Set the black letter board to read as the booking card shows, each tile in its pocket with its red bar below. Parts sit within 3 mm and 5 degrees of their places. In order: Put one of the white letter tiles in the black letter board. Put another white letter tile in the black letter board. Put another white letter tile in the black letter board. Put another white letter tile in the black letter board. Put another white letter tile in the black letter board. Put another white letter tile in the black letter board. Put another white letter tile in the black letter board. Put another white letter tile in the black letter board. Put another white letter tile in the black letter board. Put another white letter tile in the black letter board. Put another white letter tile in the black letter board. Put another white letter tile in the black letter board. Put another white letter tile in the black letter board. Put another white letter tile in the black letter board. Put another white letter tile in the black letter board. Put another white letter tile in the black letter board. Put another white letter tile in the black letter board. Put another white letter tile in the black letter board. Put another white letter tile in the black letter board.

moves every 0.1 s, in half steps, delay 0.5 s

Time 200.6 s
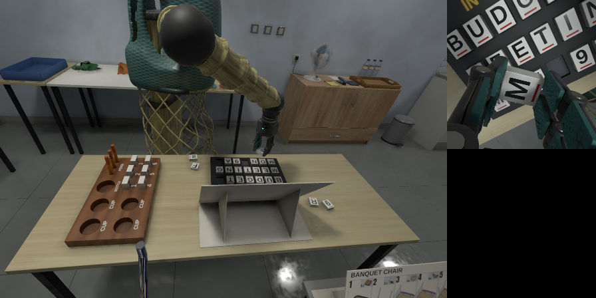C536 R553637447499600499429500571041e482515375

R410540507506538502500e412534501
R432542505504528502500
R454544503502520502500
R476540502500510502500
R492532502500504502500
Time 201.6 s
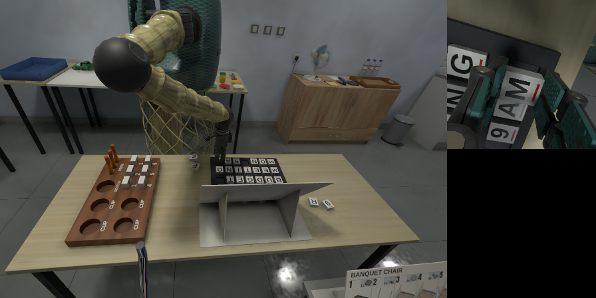C536 R507658454499600506492494599041e447533372

R502508504
R500510504
R500512502
R500512500
R500512500
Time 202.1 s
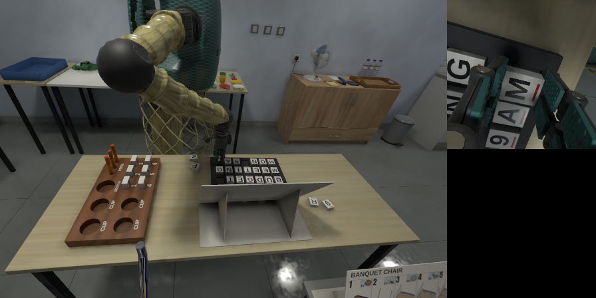C536 R507660454498600506492494599041e449533372

hold
hold
R500502502500500500511
hold
hold
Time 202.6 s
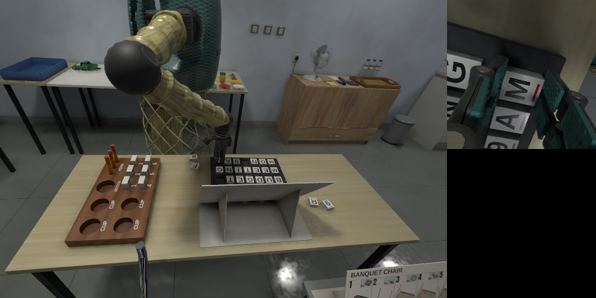C536 R507663455498600506492494599041e452534372

R500500500
hold
hold
R500480500
R500456496
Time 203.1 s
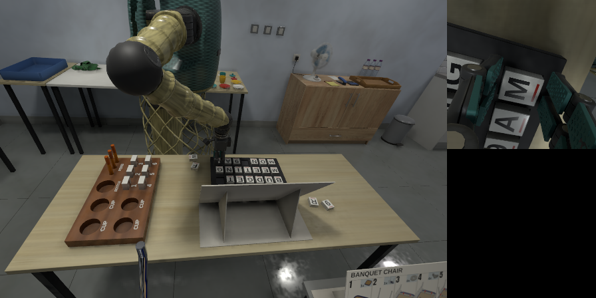C536 R507663455498600506492494600053e453534372

R498434486
R494424474498500500540
R491434448496502500540
R489450426496502500540e354520528
R483466404494502500534e362518538
R475476388490502500500e372514545
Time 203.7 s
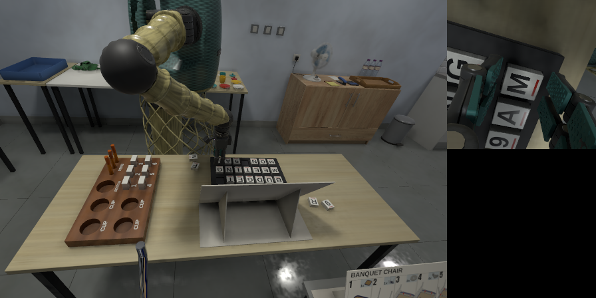C536 R507659454498600506492494599053e448533372

R469472386490502500500
R455458396
R449444415
R447436437
R452440457498498500500
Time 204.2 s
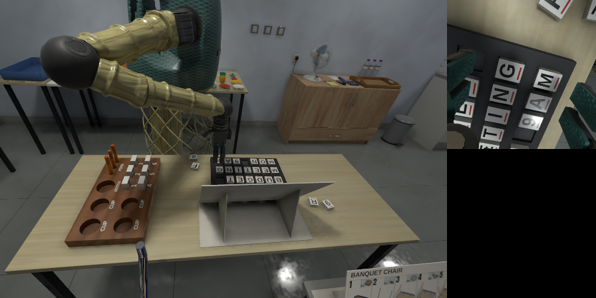C536 R504643438499600504493496600107e412536378

R458448468
R468458476498498502500
R476468482
R486480488
R494492496
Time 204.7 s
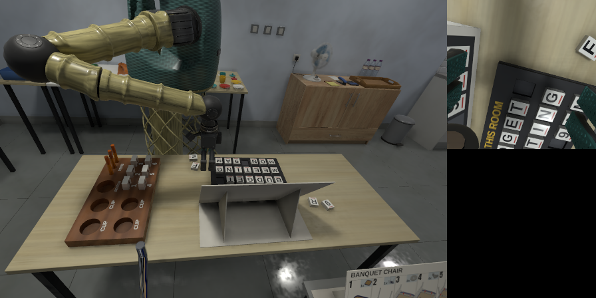C536 R492631413499600501494499600112e379540395

hold
hold
R500498502
hold
hold
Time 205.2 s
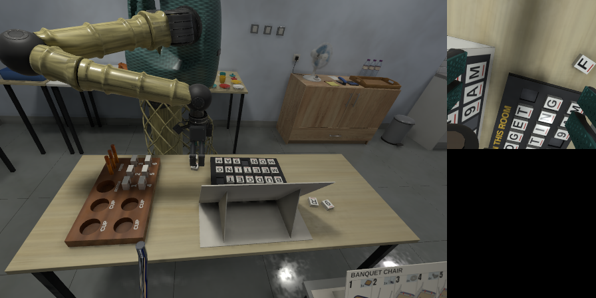C536 R484621407499600500493500600112e367540405

hold
hold
hold
hold
hold
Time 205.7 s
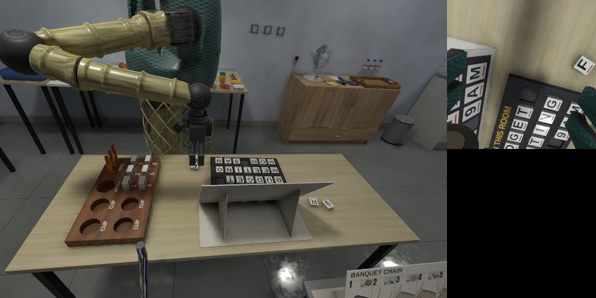C536 R484620407499600500493500600112e367540405

hold
hold
hold
hold
hold
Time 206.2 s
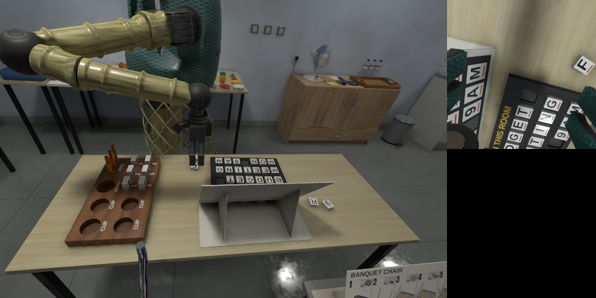C536 R484620407499600500493500600112e367540405

hold
hold
hold
hold
hold
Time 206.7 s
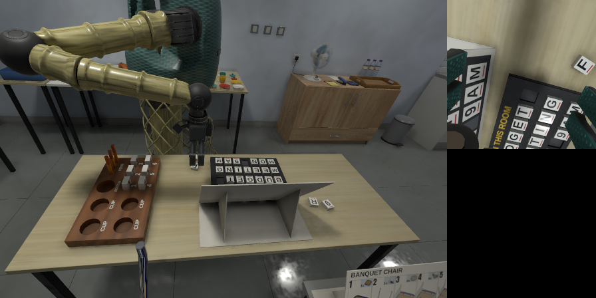C536 R484620407499600500493500600112e367540405

done
